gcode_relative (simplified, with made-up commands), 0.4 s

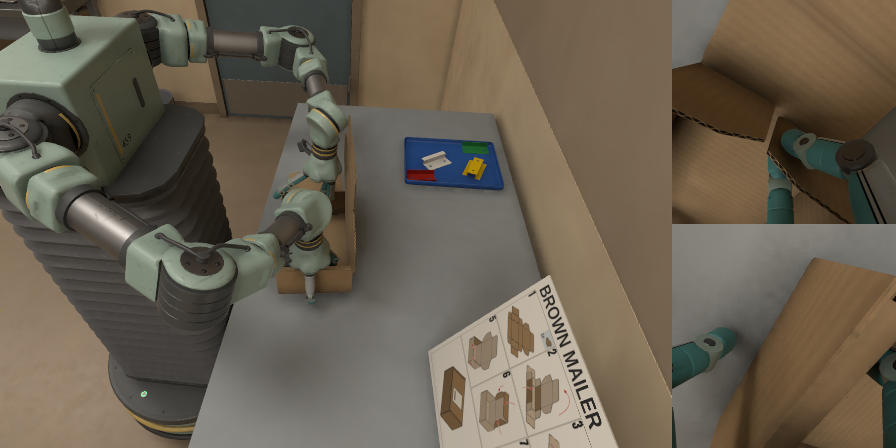R 469 -119 21, -1 7 -100, -13 99 7, 67, tips 0 -47 147, 34 19 147, -33 18 146. L 459 117 53, -9 -2 -100, 29 96 -4, 68, tips 0 7 146, 98 -53 128, -4 -6 146. Base. Camera 582 -693 802, -7 70 -72, 99 10 0

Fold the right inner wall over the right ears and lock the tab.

T1 G91 G1 X0.0 Y0.0 Z0.0 A0.0 B0.0 C0.0 S64.2
T1 M100 (thumb) 0.0 5.4 -0.1
T1 M100 (middle) -0.7 0.9 0.1
T2 G91 G1 X0.0 Y0.0 Z0.0 A0.0 B0.0 C0.0 S52.9
